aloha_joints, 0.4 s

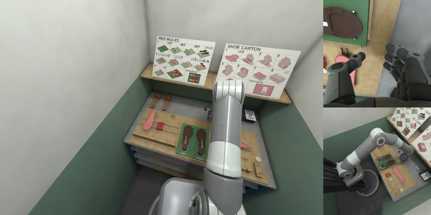R joints 2 57 -18 79 5 55 -37, 685 -161 886, -1 -2 -100, 100 -5 -1, 54, tips 0 -45 176, 30 31 178, 0 32 178, -30 31 178. Torso joints 841. Base. Camera 19 168 1710, 67 10 -73, 15 -99 0
[0.043, 0.997, -0.313, 1.387, 0.081, 0.956, -0.652, 0.35, 0.000, -0.045, 0.176, 0.030, 0.031, 0.178, 0.000, 0.032, 0.178, -0.030, 0.031, 0.178, 0.841, 0.000, 0.000, 0.000]

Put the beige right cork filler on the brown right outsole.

[0.081, 1.027, -0.276, 1.362, 0.091, 0.929, -0.711, 0.24, 0.000, -0.032, 0.174, 0.030, 0.025, 0.177, 0.000, 0.025, 0.177, -0.030, 0.025, 0.177, 0.842, 0.000, 0.000, 0.000]
